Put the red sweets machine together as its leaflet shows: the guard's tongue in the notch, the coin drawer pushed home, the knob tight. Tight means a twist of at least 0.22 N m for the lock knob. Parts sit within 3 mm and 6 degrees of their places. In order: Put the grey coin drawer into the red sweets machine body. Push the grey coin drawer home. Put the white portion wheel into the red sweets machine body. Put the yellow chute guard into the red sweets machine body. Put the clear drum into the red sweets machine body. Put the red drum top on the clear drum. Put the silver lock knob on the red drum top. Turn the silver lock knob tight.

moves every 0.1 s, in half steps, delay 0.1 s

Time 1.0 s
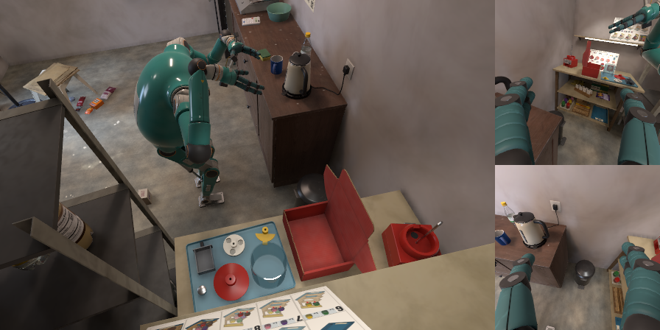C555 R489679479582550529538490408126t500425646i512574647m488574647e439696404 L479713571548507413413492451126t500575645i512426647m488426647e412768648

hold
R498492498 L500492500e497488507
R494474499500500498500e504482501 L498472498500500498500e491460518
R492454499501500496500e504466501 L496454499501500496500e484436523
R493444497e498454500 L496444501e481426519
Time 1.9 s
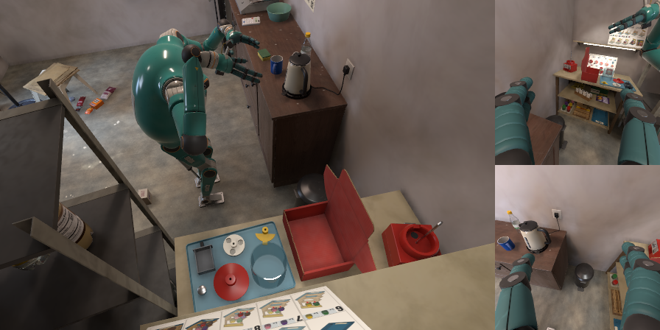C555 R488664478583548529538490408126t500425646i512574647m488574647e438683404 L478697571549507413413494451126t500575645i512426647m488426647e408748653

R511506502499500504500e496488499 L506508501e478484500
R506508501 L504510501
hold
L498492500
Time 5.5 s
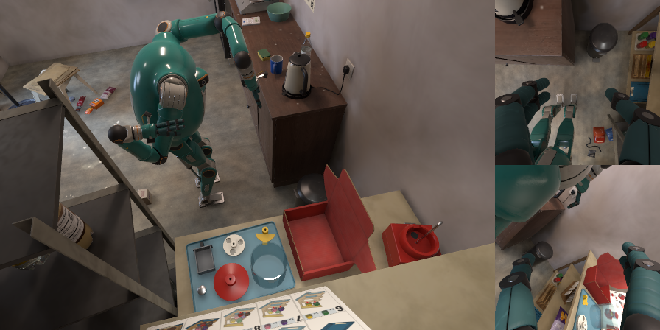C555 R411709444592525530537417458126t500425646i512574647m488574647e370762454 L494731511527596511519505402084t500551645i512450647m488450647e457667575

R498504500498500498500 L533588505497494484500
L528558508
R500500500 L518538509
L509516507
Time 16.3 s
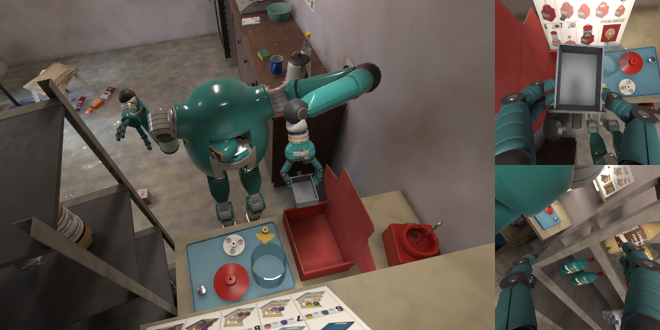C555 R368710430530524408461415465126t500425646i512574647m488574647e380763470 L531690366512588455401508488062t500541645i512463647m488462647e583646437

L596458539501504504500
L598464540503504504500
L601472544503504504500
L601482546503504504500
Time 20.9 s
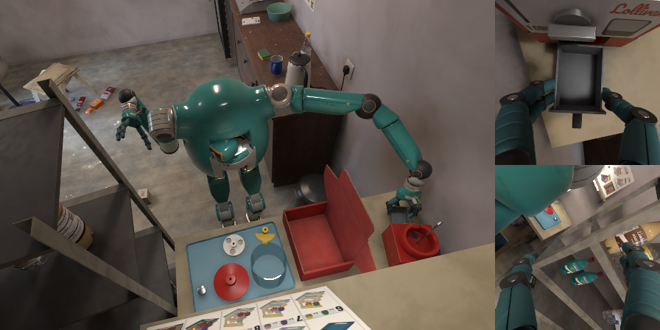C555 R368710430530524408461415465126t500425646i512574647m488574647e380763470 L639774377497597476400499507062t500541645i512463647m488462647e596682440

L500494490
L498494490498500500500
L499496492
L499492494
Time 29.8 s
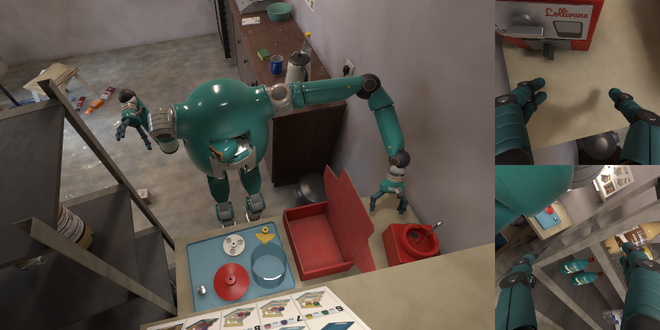C555 R368710430530524408461415465126t500425646i512574647m488574647e380763470 L624770381497591458400500507095t500557645i512444647m488445647e597674459

hold
L497490494500502500500t500498500i500502500m500502500
L492478489498502500500t500490500i500510500m500510500
L485456480496502501500t500488500i500512500m500512500
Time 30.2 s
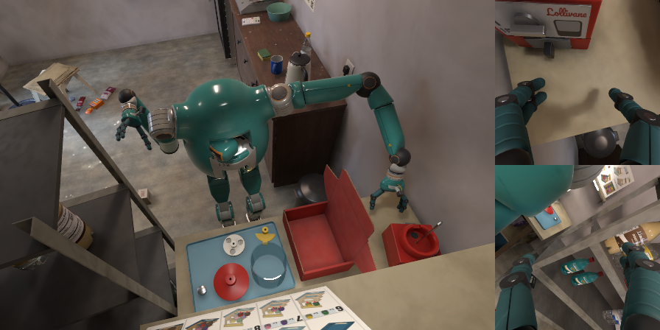C555 R368710430530524408461415465126t500425646i512574647m488574647e380763470 L624769381497591458400500508095t500557645i512445647m488445647e597673460

L477438473494504503500t500490500i500512500m500512500
L472418468494506503500t500494500i500512500m500512500
L470406466493506505500t500496500i500512500m500512500
L469398463491506508500t500495500i500512500m500512500
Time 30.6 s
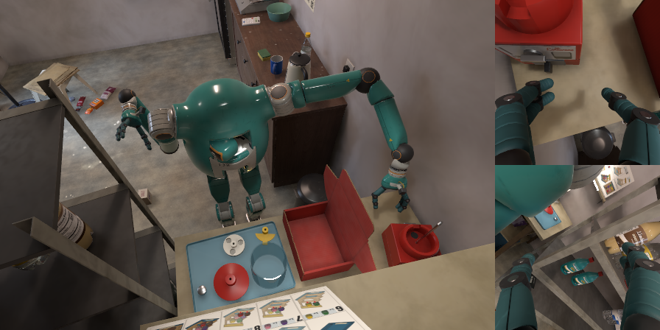C555 R368710430530524408461415465126t500425646i512574647m488574647e380763470 L620756376494589455401499511069t500545645i512458647m488459647e596670463

L472398466491506510500t500494500i500505500m500505500
L470398466492508512500t500489500i500505500m500505500
L468398467494508513500t500499500i500501500m500501500
L466400467494506513500t500493499i500508499m500508499
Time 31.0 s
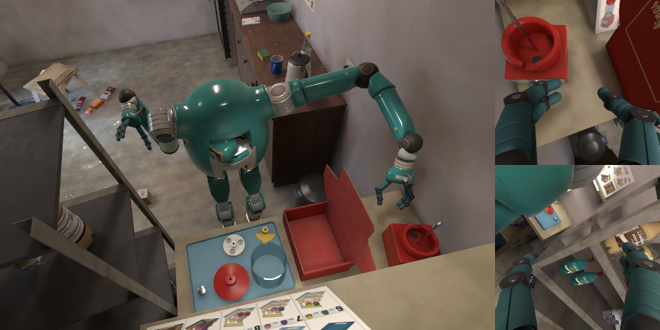C555 R368710430530524408461415465126t500425646i512574647m488574647e380763470 L614737369488586450401495515055t500539646i512468647m488468647e595667465

L462402468494506513500t500497500i500503500m500502500e493480483
L456404467496506513500t500495500
L452404466498506512500i500501500m500501500
L446408468502506512500t500488497i500509498m500509498
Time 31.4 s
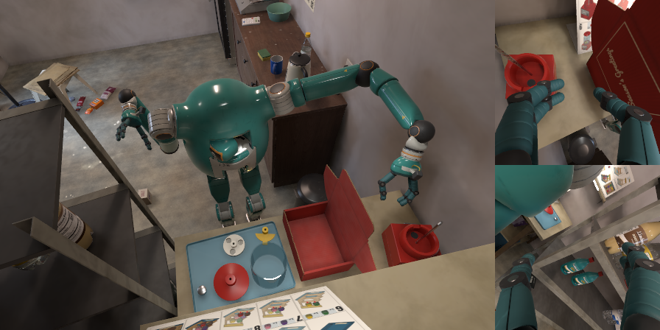C555 R368710430530524408461415465126t500425646i512574647m488574647e380763470 L606715361477582448403486520043t500533645i512472646m488472646e594663462

L440412469502506512500t500498500i500499500m500499500
L432418469504506510500
L426422470506504509500m500495501
L418432471505504507500
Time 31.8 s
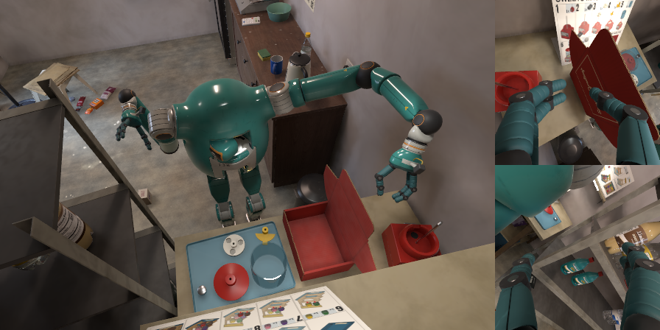C555 R368710430530524408461415465126t500425646i512574647m488574647e380763470 L594696354468580449405478524034t500526644i512475646m488475646e593659454

L411442474505504505500e480470467
L403454478507504503500
L395464481508502501500
L392482484508502497500
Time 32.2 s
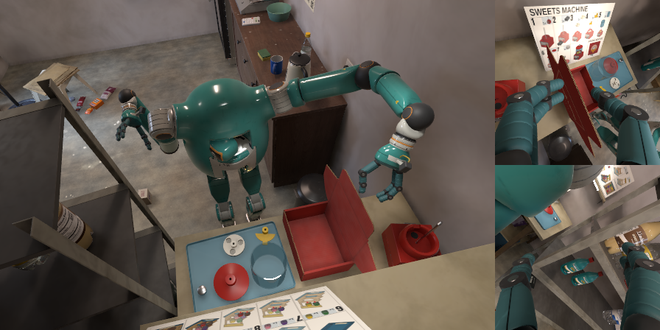C555 R368710430530524408461415465126t500425646i512574647m488574647e380763470 L576681348463581454407472526040t500529645i512472646m488472647e589653446

L390492488505504495500
L389506492503504495500e479478473
L390516494503502493500e476472476
L390526498501502492500
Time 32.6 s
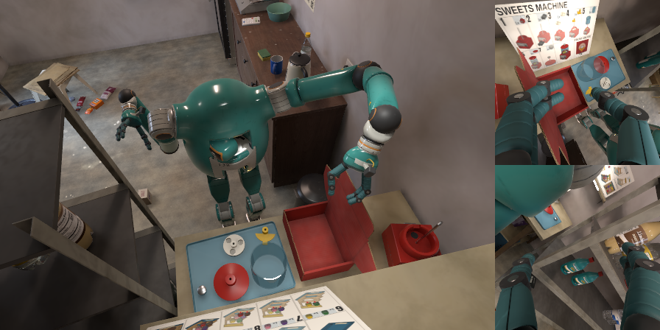C555 R368710430530524408461415465126t500425646i512574647m488574647e380763470 L549679345465584459407474526040t500529645i512472646m488472647e585648440

L392534500498502490500
L397542501496504488500
L397548505494504487500
L400554507490504488500e466478465
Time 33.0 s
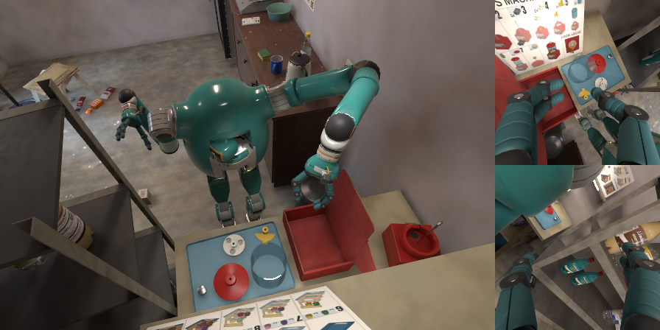C555 R368710430530524408461415465126t500425646i512574647m488574647e380763470 L526686345471587459406482528041t500529645i512472646m488472647e580644433

L402558508488504488500e459476462
L406562510486504488500e455476459
L408570509486502486500e447478450
L411570511484504487500e436478446
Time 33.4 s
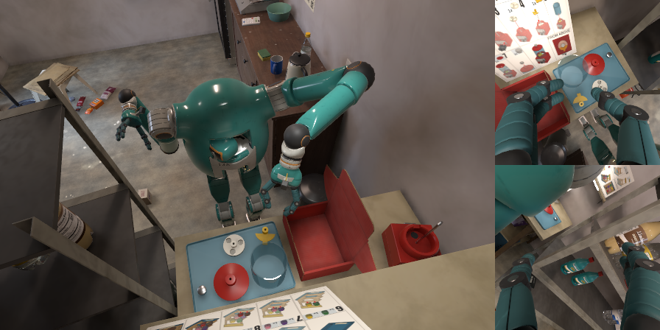C555 R368710430530524408461415465126t500425646i512574647m488574647e380763470 L506699346479586453405494531041t500529645i512472646m488472647e572639425

L415576512482504489500
L419580514482504489500
L423582513482504491500
L429588512482504491500
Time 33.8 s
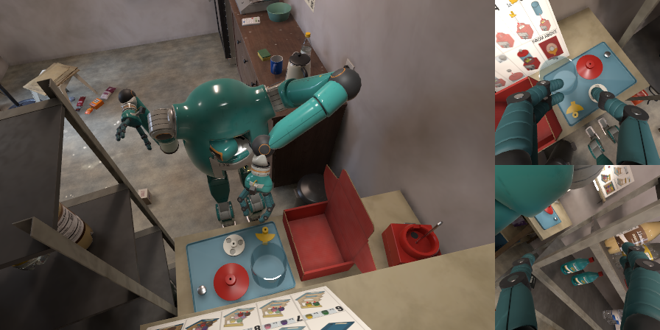C555 R368710430530524408460415465126t500425646i512574647m488574647e380763470 L487715348486581443406508534041t500529645i512472646m488472647e557636412

L433590511483504493500e418552421
L439594510483504495500e420566424
L447598511485504496500e426574433
L459602511489504498500e435586442
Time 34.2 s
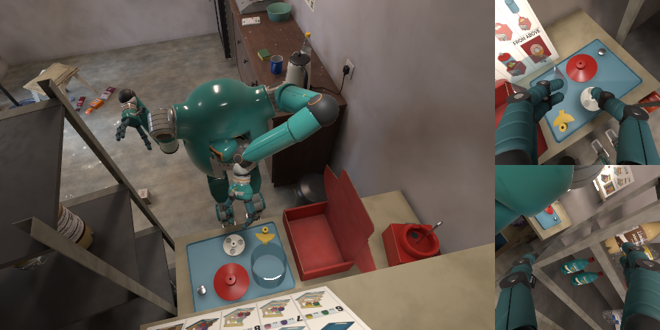C555 R368710430530524408461415465126t500425646i512574647m488574647e380763470 L473734350489574434408518535041t500529645i512472646m488472647e539646395

L471602509491504497500e447590452
L483598507e463588464
L490578504496502499500e476572478
L496556503e486552488
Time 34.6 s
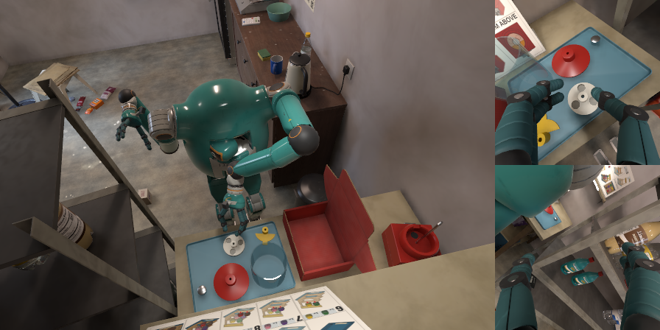C555 R368710430530524408461415465126t500425646i512574647m488574647e380763471 L466756352489570430409522536041t500529645i512472646m488472647e528665384

L500538502e495534493
L502518500e499514496
L502506500
hold
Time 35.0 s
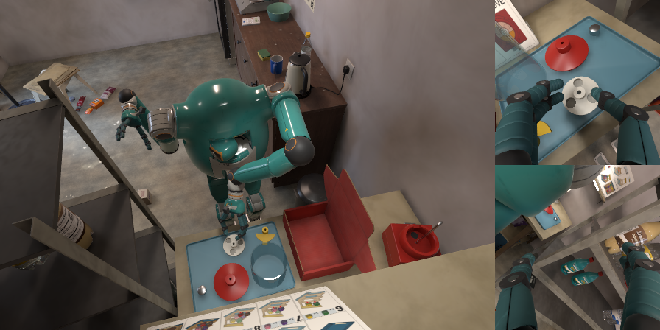C555 R368710430530524408461415465126t500425646i512574647m488574647e380763470 L466764353489569429410523537041t500529645i512472646m488472647e526673382

hold
L499510496
L499522492
L496538487
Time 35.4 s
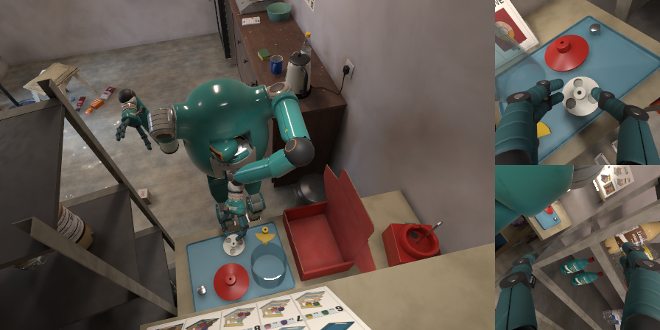C555 R368710430530524408460415465126t500425646i512574647m488574647e380763470 L466765352489569429410523537041t500529645i512472646m488472647e526673382

L497546482
L497542484
L498528488
L499514494
